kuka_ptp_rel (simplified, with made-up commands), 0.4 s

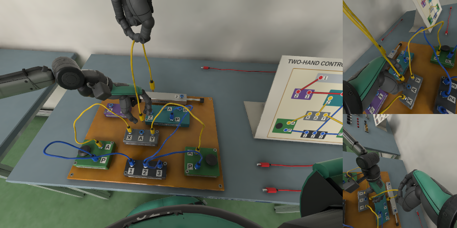R joints 119 41 -87 117 87 -71 47, 431 -6 1153, 1 1 -100, 83 55 1, 0, tips 17 39 107, 19 52 107, 7 45 63, -10 43 56, -22 42 51. L joints 87 51 -94 115 91 -45 12, 401 21 929, -26 -15 -95, -57 82 3, 31, tips 15 -24 124, 23 -70 125, 6 -70 125, -10 -40 66, -21 -39 60. Torso joints 272. Base. Head -11 49. Camera 117 -15 1316, 57 -13 -81, -20 -98 2

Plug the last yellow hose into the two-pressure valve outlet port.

L: PTP_REL {A1 0.04, A2 -0.11, A3 0.09, A4 -0.01, A5 -0.02, A6 -0.09, A7 0.14}
L: GRIP(22.7)
L: SET_thumb({thumb_x 0.1, thumb_y -5.8, thumb_z 0.0})
L: SET_index({index_x 0.0, index_y 4.1, index_z 0.0})
L: SET_middle({middle_x 0.0, middle_y 4.7, middle_z -0.2})
